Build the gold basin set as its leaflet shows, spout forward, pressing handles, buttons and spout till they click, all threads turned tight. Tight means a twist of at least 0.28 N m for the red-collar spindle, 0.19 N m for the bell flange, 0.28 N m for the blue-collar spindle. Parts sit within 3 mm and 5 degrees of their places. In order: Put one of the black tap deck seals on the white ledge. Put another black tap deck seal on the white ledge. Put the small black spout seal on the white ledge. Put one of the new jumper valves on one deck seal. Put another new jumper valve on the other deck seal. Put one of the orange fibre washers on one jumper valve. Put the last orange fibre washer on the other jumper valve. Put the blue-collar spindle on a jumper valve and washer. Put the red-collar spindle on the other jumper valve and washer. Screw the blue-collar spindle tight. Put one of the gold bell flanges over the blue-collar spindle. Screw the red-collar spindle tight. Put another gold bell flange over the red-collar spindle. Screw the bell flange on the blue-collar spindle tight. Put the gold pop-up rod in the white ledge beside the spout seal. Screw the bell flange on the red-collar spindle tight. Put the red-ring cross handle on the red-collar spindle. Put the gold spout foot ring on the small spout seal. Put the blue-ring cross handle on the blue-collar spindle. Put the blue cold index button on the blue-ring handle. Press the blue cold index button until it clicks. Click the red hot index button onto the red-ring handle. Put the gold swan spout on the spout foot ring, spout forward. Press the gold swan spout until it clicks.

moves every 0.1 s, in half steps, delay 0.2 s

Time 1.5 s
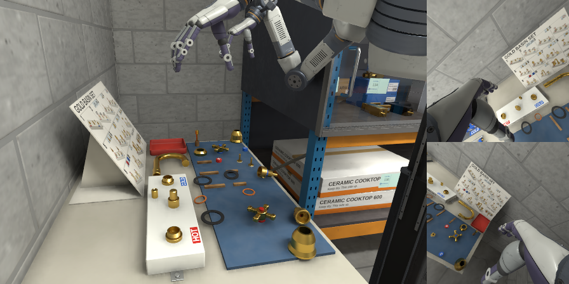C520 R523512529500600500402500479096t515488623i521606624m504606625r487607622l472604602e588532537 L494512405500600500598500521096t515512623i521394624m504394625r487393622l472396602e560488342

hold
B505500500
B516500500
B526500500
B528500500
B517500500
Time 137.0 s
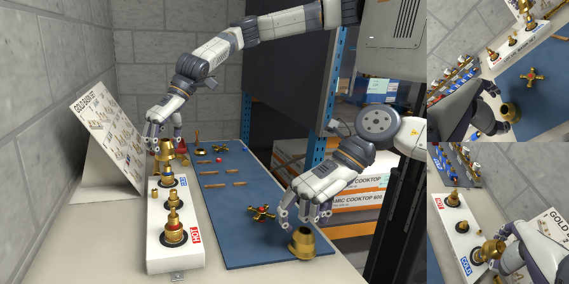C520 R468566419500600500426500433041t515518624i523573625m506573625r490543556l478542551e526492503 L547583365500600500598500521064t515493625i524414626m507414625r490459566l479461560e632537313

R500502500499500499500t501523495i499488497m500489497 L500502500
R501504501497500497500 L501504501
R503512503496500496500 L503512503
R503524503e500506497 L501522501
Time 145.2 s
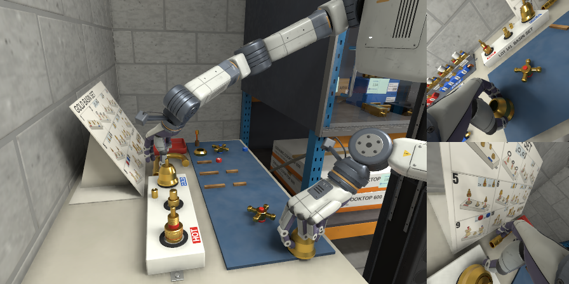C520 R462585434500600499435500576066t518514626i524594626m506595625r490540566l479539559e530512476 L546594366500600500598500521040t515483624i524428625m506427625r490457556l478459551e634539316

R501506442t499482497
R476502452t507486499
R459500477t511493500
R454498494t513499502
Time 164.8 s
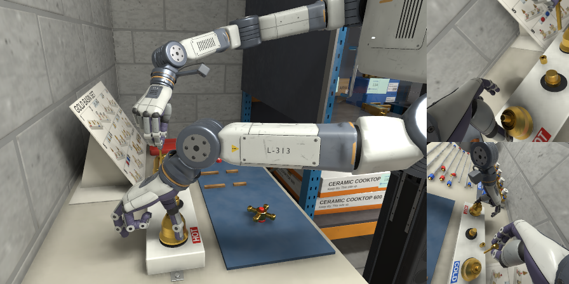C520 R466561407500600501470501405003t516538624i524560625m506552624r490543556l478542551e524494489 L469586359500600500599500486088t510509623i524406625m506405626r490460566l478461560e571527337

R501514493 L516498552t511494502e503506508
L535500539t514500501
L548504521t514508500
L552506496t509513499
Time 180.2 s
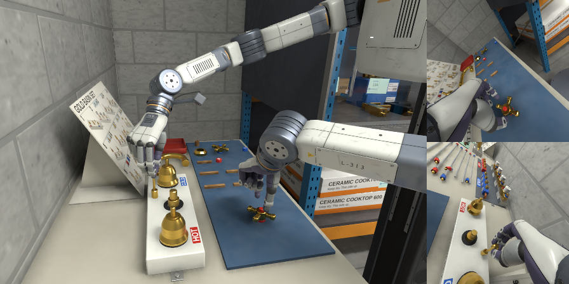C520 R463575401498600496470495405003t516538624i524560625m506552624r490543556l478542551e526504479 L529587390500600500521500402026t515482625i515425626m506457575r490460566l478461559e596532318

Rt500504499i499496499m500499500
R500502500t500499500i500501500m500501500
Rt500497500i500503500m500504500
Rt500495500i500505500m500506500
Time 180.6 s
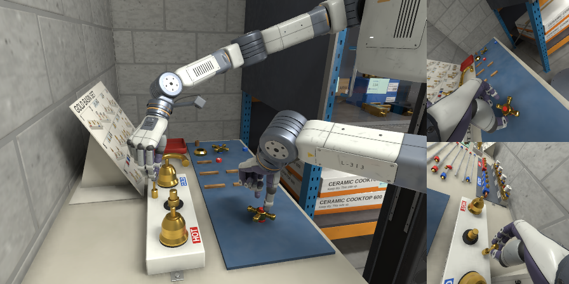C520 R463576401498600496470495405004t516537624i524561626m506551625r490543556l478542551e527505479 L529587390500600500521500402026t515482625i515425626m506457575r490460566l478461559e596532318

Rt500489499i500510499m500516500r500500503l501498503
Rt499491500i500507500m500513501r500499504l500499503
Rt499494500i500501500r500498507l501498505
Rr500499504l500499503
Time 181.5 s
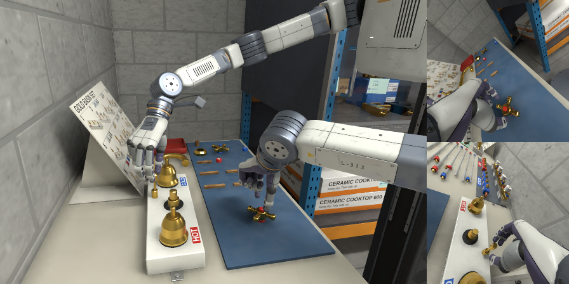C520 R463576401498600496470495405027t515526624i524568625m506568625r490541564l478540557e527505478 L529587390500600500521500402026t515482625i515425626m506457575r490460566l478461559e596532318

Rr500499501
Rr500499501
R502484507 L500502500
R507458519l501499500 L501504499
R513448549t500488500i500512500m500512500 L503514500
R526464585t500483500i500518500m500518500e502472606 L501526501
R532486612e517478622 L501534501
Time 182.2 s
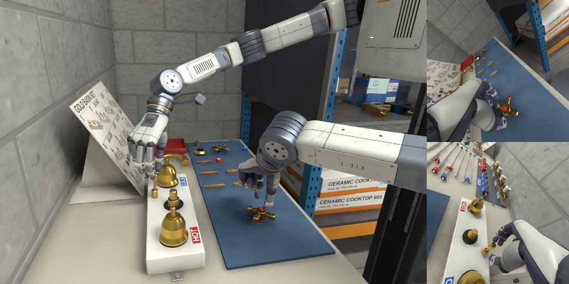C520 R464573403498600496470495405027t515526624i524568625m506568625r490540566l478539559e526503482 L529587390500600500521500402026t515482625i515425626m506457575r490460566l478461559e596532318

R536500621 L500530500
R536510621501500499500 L500522500t500494500i500506500
R536514618503500497500 L500516500
R535516617t500499500e545494591 L500510500t500494500i500507500
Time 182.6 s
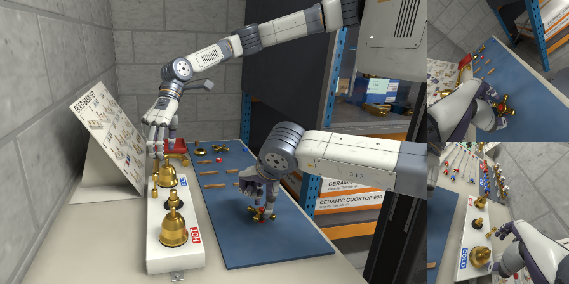C520 R469568422498600496470495405061t515510624i524585625m506585625r490540566l479539559e528499504 L529592390500600500520500402026t515482625i515425626m506457575r490460566l478461559e597534319

R535522617503500497500e549496584 Lt500495500i500507500
R533524619e550496577 Lt500495500i500507500
R535530617503500497500e552498571 Lt500495500i500507500
R533532616 Lt500491498i501510497m500500499
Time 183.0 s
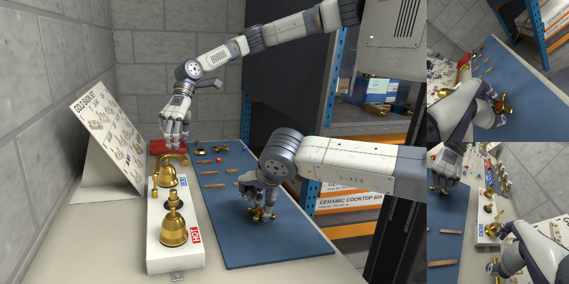C520 R475572445498600497470497405063t515508624i524585625m506585625r490540566l479539559e537498523 L529595390500600500521500402015t515475625i515432626m506457575r490460566l478461559e597534320

R533536610503502500500 Lt503473490i505527489m500500497r500499498l501499498
R533540610503502500500 Lt505457479i508540477r500500497
R533548610 Lt506453474i507544472m500500497l501499497
R528554600501500499500 Lt510455475i502545471m500500497r500500497
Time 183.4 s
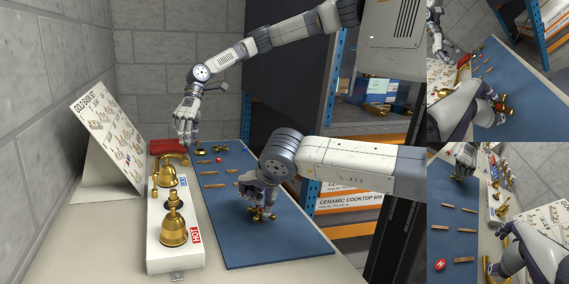C520 R482578468499600499469498405063t515508624i524585625m506585625r490540566l479539559e548498537 L529595390500600500521500402011t515473625i518436626m506457574r490460566l479461559e597534320

R523556579 Lt515456476m500500497r500500497l500500498
R514544550501500499500 Lt517458477i509547471m500500497r500500497l500500498
R507526522 Li509548470m500500497r500500497l500500498
hold
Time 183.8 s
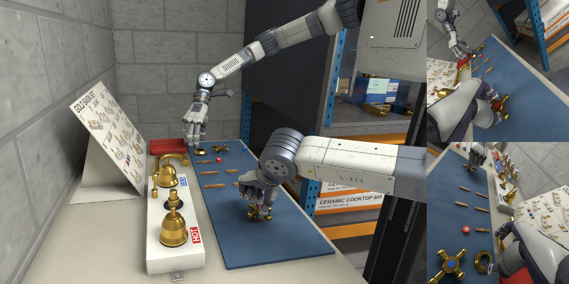C520 R487588488499600499469499405063t515508624i524585625m506585625r490540566l479539559e556501543 L529595390500600500521500402007t507467623i517434626m506456570r490460562l479460556e597534320

Lm500500497r500499497l500499498
hold
Lt505459477m500500497l500499498
Lt501463480i511548473m500499498r500499498l500499498
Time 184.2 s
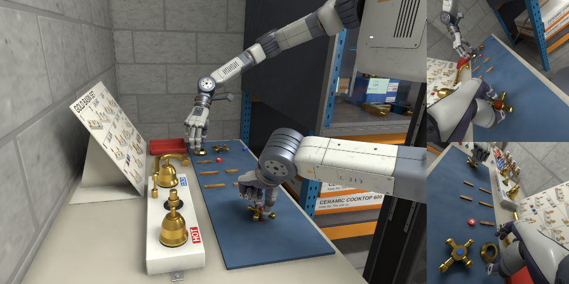C520 R488591491500600500469500405063t515508624i524585625m506585625r490540566l479539559e557502543 L529595390500600500521500402008t518468623i515433625m506456566r490460559l479460554e597534320

Lt498471487i509542480m500499498
Lt496478491i507536485m500499498r500499498l500499498
Lt494485495i505530490m500499498
L501498501t495482494i505528490r499499499
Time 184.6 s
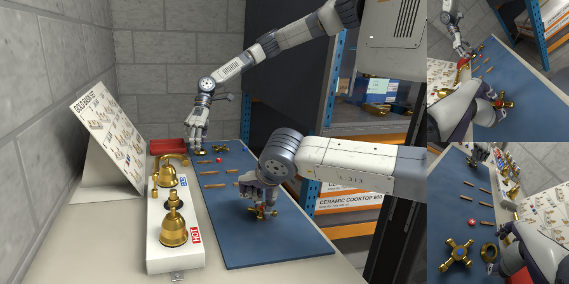C520 R488591491500600500469500405063t515508624i524585625m506585625r490540566l479539559e557502543 L529595390500600500521500402008t522467623i515433626m506455563r490458556l478458551e597534320

Lt497477493i503525491r499498500
Lt502474492i499523491m500500501l500500501
R500502500 Lt506473490i501524490
R499514501e494502495 Lt507472490
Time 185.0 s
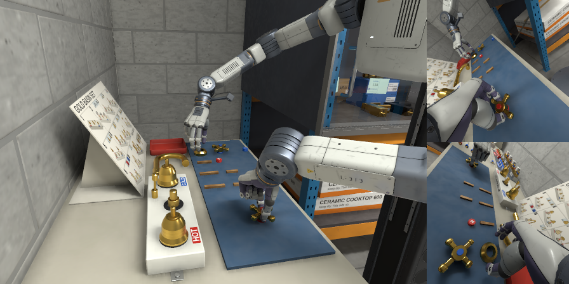C520 R488591491500600500469500405063t515508624i524585625m506585625r490540566l479539559e557502543 L529595390500600500521500402012t513473625i518438626m506455561r490457555l478458550e597534320

R499528501 Lt507471489i505526489
R499530501 Li505527489
R501526501t500506500i500495500m500495500 Lt504470489i505528488
R501518501 Lt503469488i506529487
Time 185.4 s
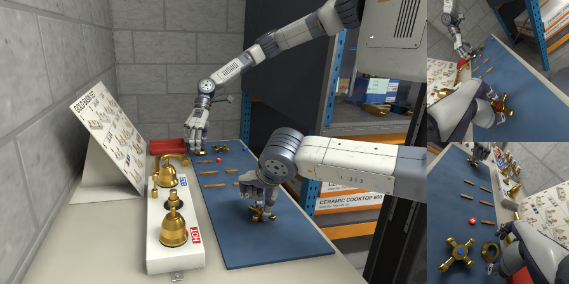C520 R488594491500600500469500405063t515508624i524585625m506585625r490540566l479539559e556504542 L529595390500600500521500402011t516472625i515437626m506455562r490456556l478458551e597535320

R503514500i500495500m500495500 Li505530487
R500506500t500504500i500495500m500495500 Lt503468487i505531486
Rt500504500i500495500m500495500 Lt503467486i506531485
Ri500495500m500495500 Lt504466486i507532485
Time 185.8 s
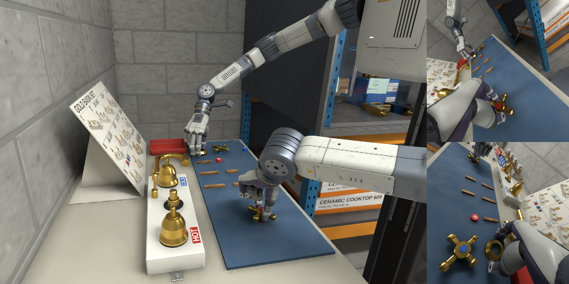C520 R488597491500600500469500405053t515513624i524580625m506580625r490540566l479539559e556505541 L529595390500600500521500402011t516472625i515437626m506455562r490456556l478458551e597534320

Rt500499500i500495500m500495500 Lt504465485i507533484
Rt500498500i500495500m500495500 Li507534483
Ri499500500m500495500 Lt504464484i507535483
Rm500495500 Lt504463484i507536482
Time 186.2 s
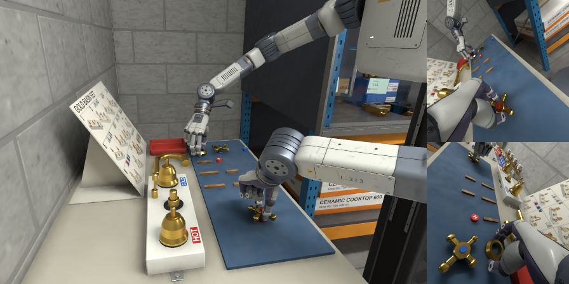C520 R488597490500600500469500405047t515514624i524575626m506575625r490540566l479539559e556505541 L529595390500600500521500402011t516472625i515437626m506455562r490456556l478458551e597534320

Rt500504500i499497500m500499500 L500498500t504462483i507536481
Rt501511499i500494499m500496498r500500499l500501499 Lt504461482i507537480
Rt501517498i500491499m500493498r500500497l501500497 Li508538479
Rt501518497i499490498m500491497 Lt505460481
R501484499t501518497i499489498m500490498r500500497l501500497 Lt506459480i508540478
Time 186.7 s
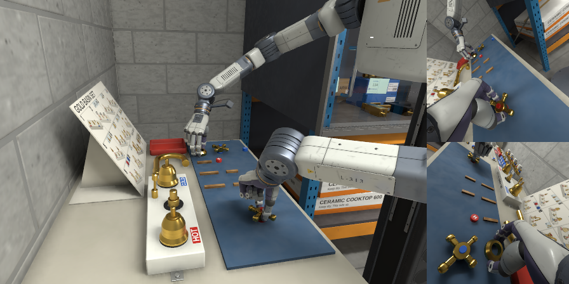C520 R488597490500600500469500405045t515514624i524575626m506574625r490540566l479539559e556505541 L530595390500600500521500402011t516472625i516437626m506455562r490456556l478458551e597534320

R500454492i499488498r500500497l500500497 Lt506458479i509540477
R494428468i499489498 Lt506457478i509541476
R491424435500502500500r500500497l500500498 Li509542475
R489434407500504500500r500501497l500501498e468468488 Lt506457477i510543474
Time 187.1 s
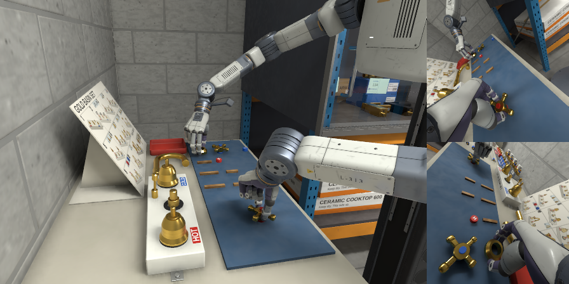C520 R488594490500600500469500405043t515515624i524574625m506573625r490540562l479539555e556503542 L529595390500600500521500402011t516471624i515437626m506455562r490456556l478458551e597534320

R487446392500506500500 Lt506456477i510544473
R484458386500508500500 Li510545472
R484468383500510500500r499501498l500501499 Lt506456476i511546471
R485474385500512500500
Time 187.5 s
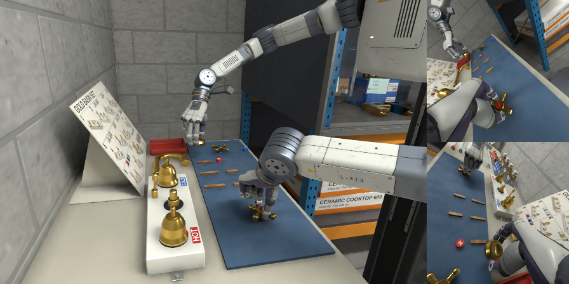C520 R486581475500600500466500406043t515515624i524573625m507573625r490541558l479540553e551497541 L530595390500600500521500402010t516470624i515435626m506455562r490456556l478458551e597534320

R485476382499512499500
R485480382497512500500r500501499l500501499e447496434
R485484382499512501500
R485488382500512500500 Lt505458477i511548471
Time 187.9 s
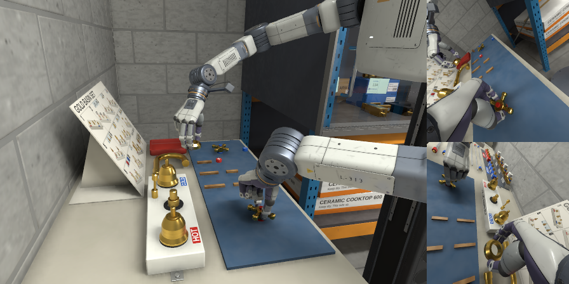C520 R483576452500600500460500408043t515515624i524573625m507573625r490541557l478541552e542497531 L529595390500600500521500402009t516469624i515434625m506455562r490456556l478458551e597534320

R483492381500512500500
R483496381500512500500
R485498379499510501500e463510403
R485502382499510501500
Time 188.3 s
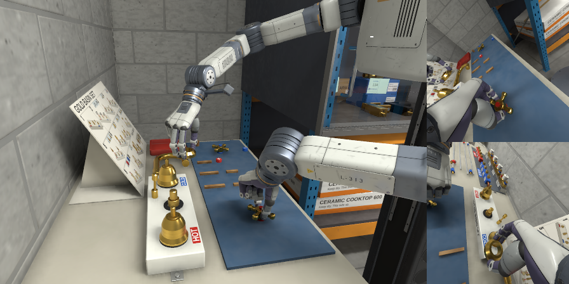C520 R480573425500600500452500412043t515515624i524573625m507573625r490542556l478542551e530498510 L529595390500600500521500402009t515468624i515434625m506455562r490456556l478458551e597534320

R485508382499508501500
R487516394500506500500
R489524410500504500500
R492520440
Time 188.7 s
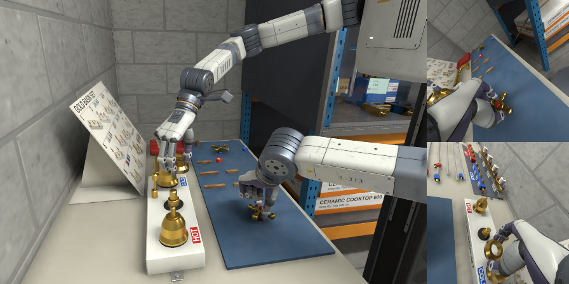C520 R478574404500600499447499415043t515515624i524573625m507573625r490542556l478542551e526500495 L529595390500600500521500402009t515468624i515434625m506455562r490456556l478458551e597535320

R497512470
hold
hold
hold
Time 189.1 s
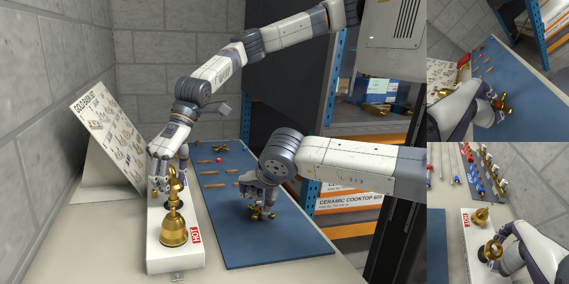C520 R476577391500600500445500416043t515515624i524573625m507573625r490542556l478542551e526504481 L529595390500600500521500402009t515468624i515434625m506455562r490456556l478458551e597535320

Rt502519497r500501499
hold
R500506500501500501500
R500518500503500500500
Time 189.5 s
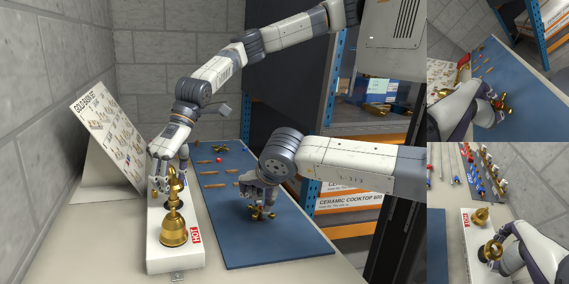C520 R476578391500600499445499416043t515515624i524573625m507573625r490542556l478542551e526504481 L529595390500600500521500402009t515468624i515434625m506455562r490456556l478458551e597535320

R500534500
R500546500e507518480
R500550500
R500546500
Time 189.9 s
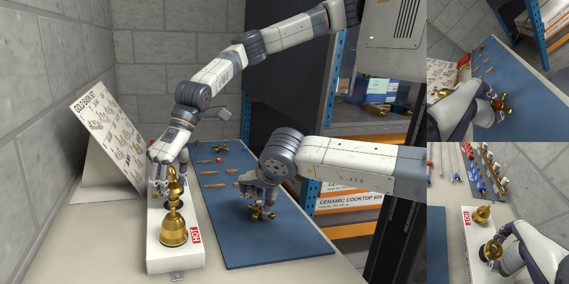C520 R476582391500600501445501416043t515515624i524573625m507573625r490543556l478542551e528506478 L529595390500600500521500402009t515468624i515434625m506455562r490456556l478458551e597535320

R501540499
R500528500
R501526501
R501528501m500494498
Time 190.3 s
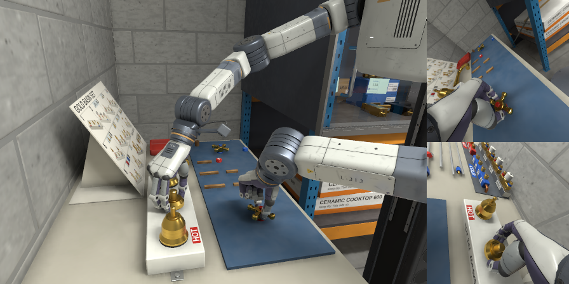C520 R476589391500600500445500416043t515515624i524573625m506572625r490543556l478542551e529509475 L529595390500600500521500402009t515468624i515434625m506455562r490456556l478458551e597534320

R501520501
R501504501
R501496501t501510499i500496499m500496499
R501494501t500499500i500499500m500499500
